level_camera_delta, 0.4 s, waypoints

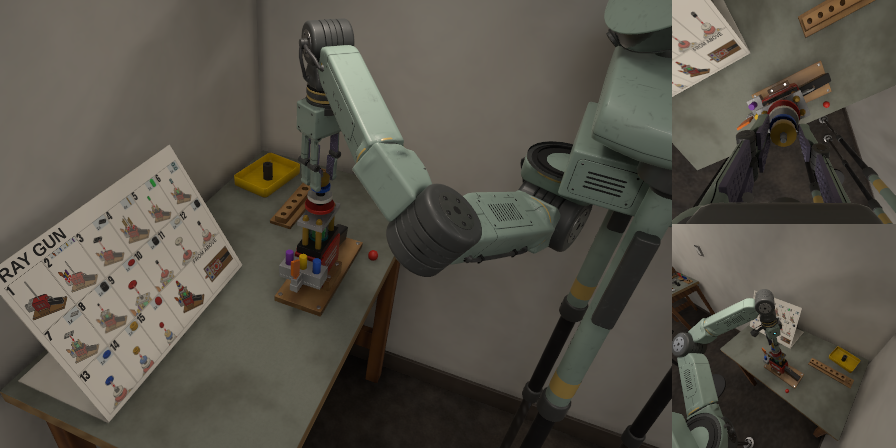R 4 531 847, 0 100 0, 75 0 67, 36. Base. Camera 1571, 4 61 79, 100 -6 0

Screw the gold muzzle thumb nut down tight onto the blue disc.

R500499500499401500500 B500500500
